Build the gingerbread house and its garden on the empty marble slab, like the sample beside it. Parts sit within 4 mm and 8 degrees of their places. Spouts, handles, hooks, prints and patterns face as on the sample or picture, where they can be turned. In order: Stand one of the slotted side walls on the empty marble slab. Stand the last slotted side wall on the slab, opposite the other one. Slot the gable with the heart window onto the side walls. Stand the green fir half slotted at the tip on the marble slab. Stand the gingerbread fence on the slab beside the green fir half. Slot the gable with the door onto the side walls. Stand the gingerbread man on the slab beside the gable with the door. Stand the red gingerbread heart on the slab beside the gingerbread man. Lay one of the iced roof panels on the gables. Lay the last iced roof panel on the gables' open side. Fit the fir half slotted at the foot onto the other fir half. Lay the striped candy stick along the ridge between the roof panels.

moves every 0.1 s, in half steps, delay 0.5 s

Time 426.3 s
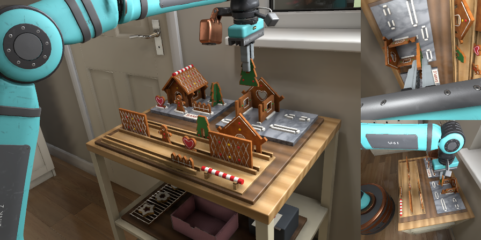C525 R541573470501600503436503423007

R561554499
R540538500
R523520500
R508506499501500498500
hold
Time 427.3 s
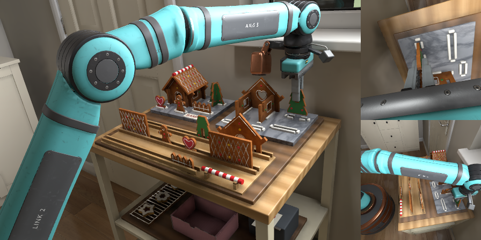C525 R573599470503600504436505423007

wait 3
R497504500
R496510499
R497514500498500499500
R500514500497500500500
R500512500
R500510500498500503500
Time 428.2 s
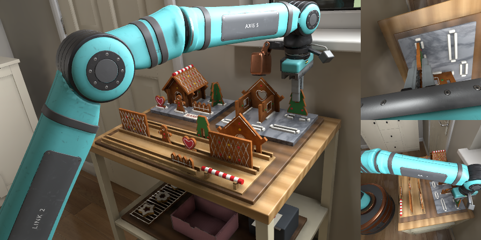C525 R573599471503600505436505423007

hold
hold
R498498499
hold
hold
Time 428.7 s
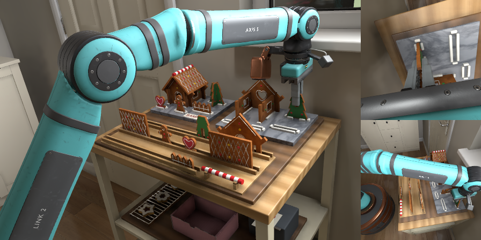C525 R573603471502600503436504423007

R498498499500500500525
hold
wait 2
R497490498
R495480494
R493458492
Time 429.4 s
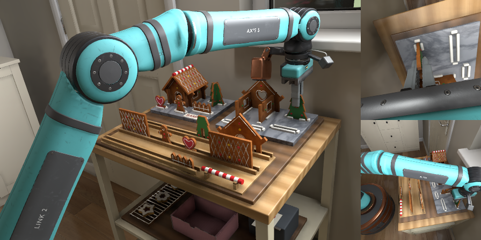C525 R573603471501600503436503423019

R495434494
R486424492
R469430484
R443448469
R416464456
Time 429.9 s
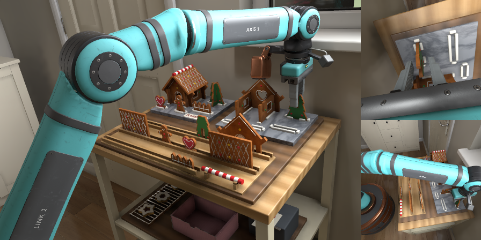C525 R572602470501600503436503423032

R395480442498500499500
R386490438
R383496438499500502500
R383498438
R383498438
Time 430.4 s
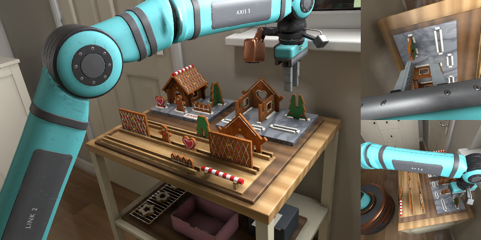C525 R565588466501600503436503423032

R385496437499500502500
R383498438
R385498437
R386506438499500502500
R388516439
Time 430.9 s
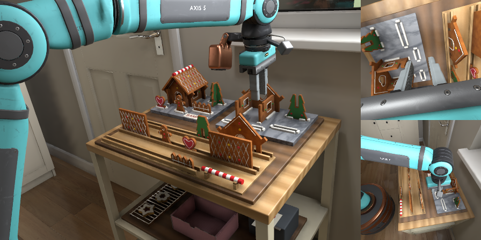C525 R536586451501600502436502423032

R391532442
R394548444499500502500
R403558449
R417564457
R437558464
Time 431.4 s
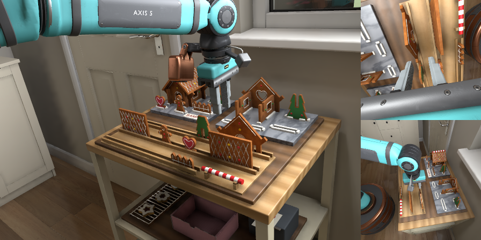C525 R512587438501600501437502423032

R457542474499500502500
R475524486
R489508494
hold
hold
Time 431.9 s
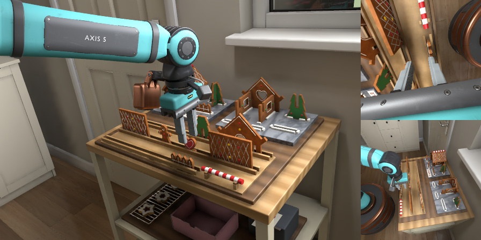C525 R490600427501600501437501423032

hold
R498498499
R498502499
R498512499
R498522499
R500534500
R500534500
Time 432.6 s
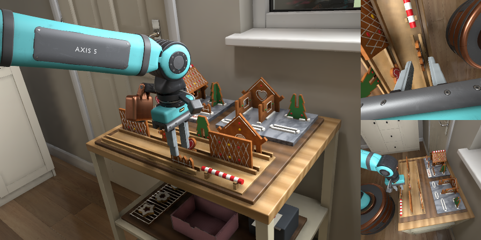C525 R486604424500600500437500423032

R498528499
R498516499
hold
hold
hold
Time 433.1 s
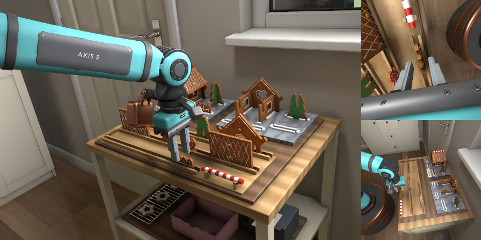C525 R486609424500600500437500423032

R498498499500500500475
hold
hold
hold
R498492499
R498480499
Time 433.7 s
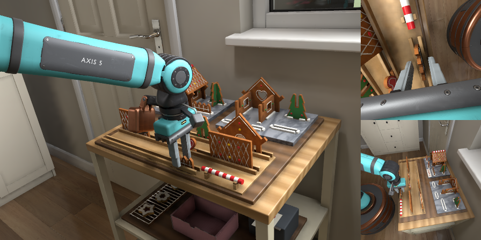C525 R486613424500600500437500423032

R506464502
R518446506
R535430514
R551414522
R562404527
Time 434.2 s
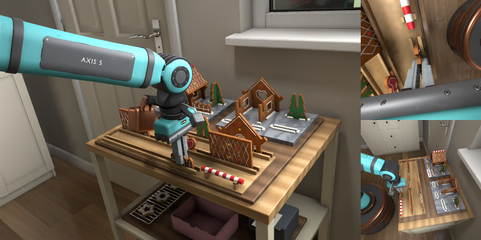C525 R486612424500600500437500423007

R568400530
R571400529
R574404532
R582414535
R591428539
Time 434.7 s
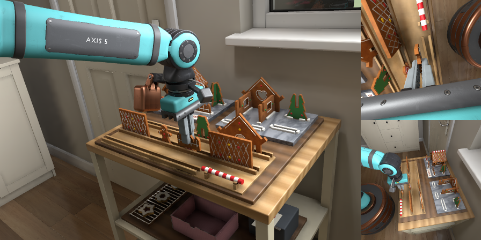C525 R493597428500600500437500423007

R600452541
R606482546
R608512547
R603540546
R592564541
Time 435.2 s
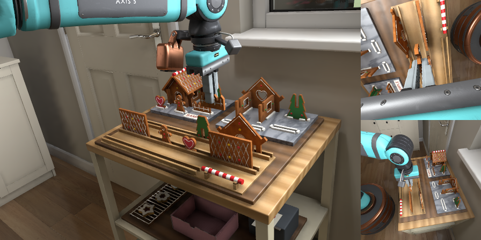C525 R511576435500600500437500423007

R583580536
R576588533
R571594532
R565590530
R561582526
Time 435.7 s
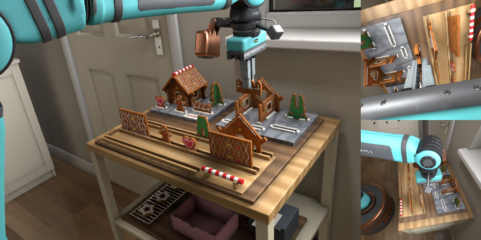C525 R535576446499600500437500423007

R549566522
R533546516
R518524509
R506508502
hold
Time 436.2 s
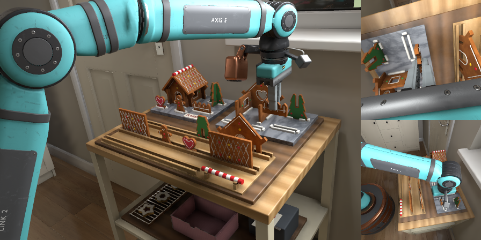C525 R553598453499600500437500423007

R498498499
hold
hold
R498504499
R498510499
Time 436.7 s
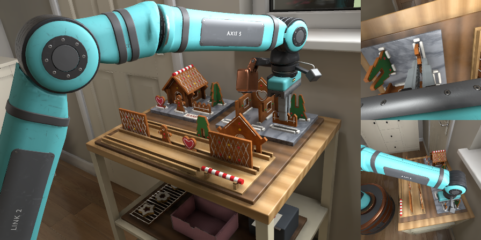C525 R559606456500600500437500423007

R497514500
R499514502
R497512500
R498510499
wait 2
R498498499
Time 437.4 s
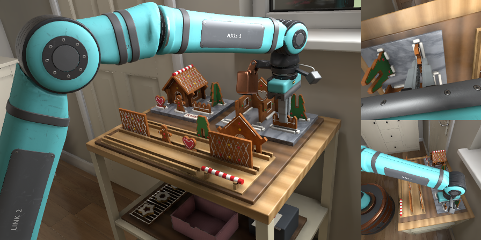C525 R559608456500600500437500423007

hold
hold
R498496499500500500525
hold
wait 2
R498492499
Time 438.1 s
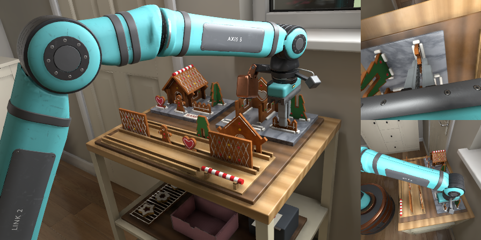C525 R559611456500600500437500423007

R498484499
R496464499
R494442498
R488418493
R478402486
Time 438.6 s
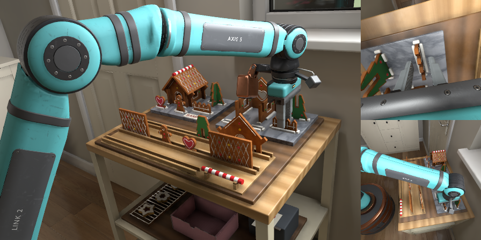C525 R559610456500600500437500423032

R466396479
R455394473
R443414469
R431440462
R420474454
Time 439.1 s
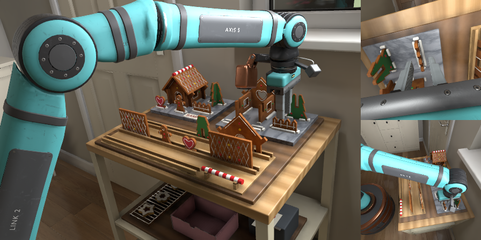C525 R558601455500600500437500423032

R409500448
R411518449
R418526455
R438526465
R457520474
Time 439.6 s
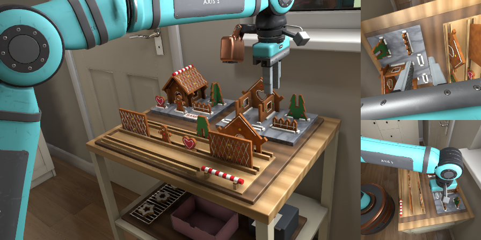C525 R546580448500600500437500423032

R475512486
hold
hold
hold
R498510499
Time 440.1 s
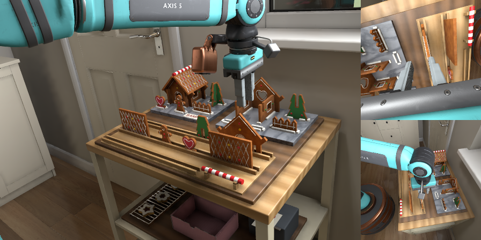C525 R528585438500600500437500423032

R497524498
R498544499
R498554499
R497550500
R497532500
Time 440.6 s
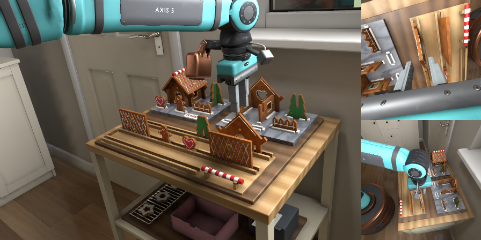C525 R526586437500600500437500423032

R498514499
R498502499
R498498499
R498496499502500501475
hold
